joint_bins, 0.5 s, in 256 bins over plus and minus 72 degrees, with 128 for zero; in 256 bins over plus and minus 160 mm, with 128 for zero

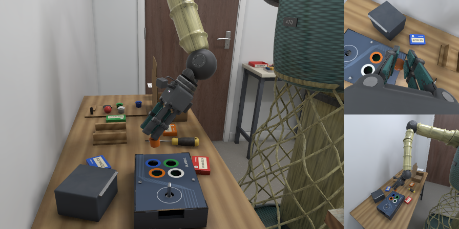R joints 111 2 39 115 -134 -57 -41, 690 64 155, 62 -2 -79, -8 -100 -4, 22. Torso joints 816. Base. Camera 894 747 495, -33 -86 -38, -94 35 3

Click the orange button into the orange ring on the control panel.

123 117 127 120 110 129 122 41 129 128 128 128
